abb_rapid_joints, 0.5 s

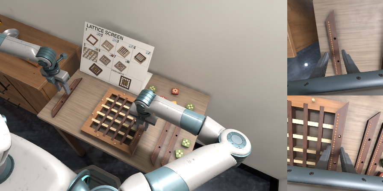R joints 81 44 -95 128 -102 85 -95, 467 -181 48, 1 0 -100, 0 -100 0, 31. L joints 103 56 -121 128 -97 70 -106, 468 297 58, 0 0 -100, 6 -100 0, 45. Torso joints 702. Base. Camera 98 -303 940, 51 18 -84, 41 -91 5
T_ROB_R: MoveAbsJ [81.4,43.8,-95.2,127.5,-102.3,84.6,-95.2], vmax, fine, tool0;
T_ROB_R: g_MoveTo 31.1;
T_ROB_L: MoveAbsJ [102.7,56.5,-120.6,127.5,-97.0,70.1,-106.3], vmax, fine, tool0;
T_ROB_L: g_MoveTo 45.2;
Set_torso [702.1];
Set_base [0.0,0.0,0.0];

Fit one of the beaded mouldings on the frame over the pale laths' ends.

T_ROB_R: MoveAbsJ [80.8,44.1,-95.3,127.4,-102.8,84.0,-95.6], vmax, fine, tool0;
T_ROB_R: g_MoveTo 50.7;
